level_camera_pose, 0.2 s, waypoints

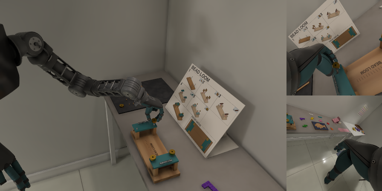R -366 568 433, 0 100 0, 85 0 -52, 96, tips 15 -12 123, 24 105 124, 6 106 125, -10 40 66. L 56 750 905, 0 100 1, -94 1 -33, 20, tips 15 -28 125, 24 -63 125, 6 -62 125, -10 -42 57. Base. Camera 866, 0 56 83, 100 0 0
R408642358500600500585500448096t500500500i500500500m500500500r500500500 L514687476500600501406501467020t500500500i500500500m500500500r500500500 B500500500

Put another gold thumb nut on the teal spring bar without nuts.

Ri499500500 L514688476501600501406501467004t501493499i499504499m500503499r500499499
